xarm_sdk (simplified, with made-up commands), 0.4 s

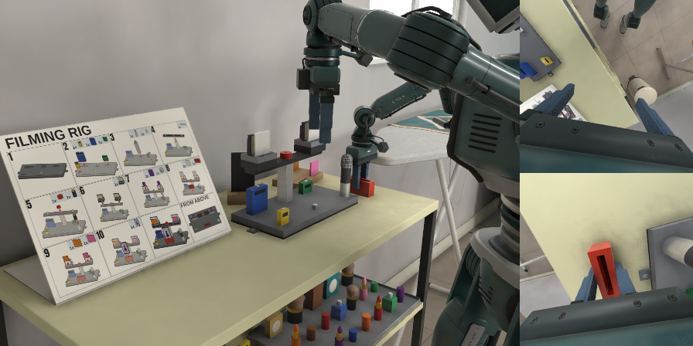R 179 -575 33, 0 0 -100, 73 69 0, 31. L 416 -12 323, 0 0 -100, 0 100 0, 110. Base. Camera 597 971 534, -7 -96 -29, -100 7 1
right.set_servo_cartesian([178.8, -575.5, 32.7, 179.9, -0.1, 133.5])
right.set_gripper_position(240)
left.set_servo_cartesian([416.4, -11.9, 323.4, 180.0, 0.0, -180.0])
left.set_gripper_position(850)
base.move(0.0, 0.0, 0.0)

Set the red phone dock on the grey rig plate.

right.set_servo_cartesian([178.9, -572.6, 52.9, 180.0, -0.1, 131.0])
right.set_gripper_position(207)
